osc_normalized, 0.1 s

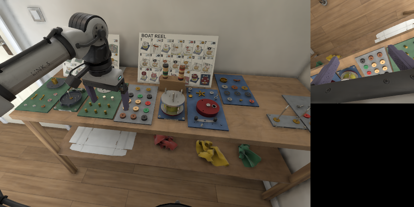R 547 282 270, 0 0 -100, 0 100 0, 110. Base. Head 18 43. Camera 249 27 603, 70 23 -68, 31 -95 0

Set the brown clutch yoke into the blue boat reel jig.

[0.000, 0.000, 0.000, 0.000, 0.000, 0.000, -1.00, 0.079, -0.087, 0.011, 0.000, 0.000]
